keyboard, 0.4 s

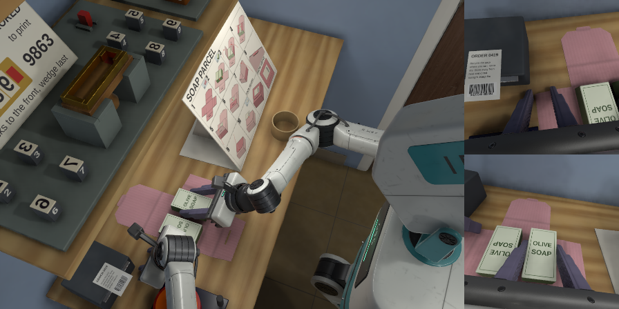R -117 946 462, -70 66 26, 35 0 94, 56. L -215 962 311, -41 89 22, 36 -7 93, 36. Base. Camera 980, -1 84 55, 100 1 0

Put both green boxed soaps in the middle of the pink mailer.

R> f8 s1 z15
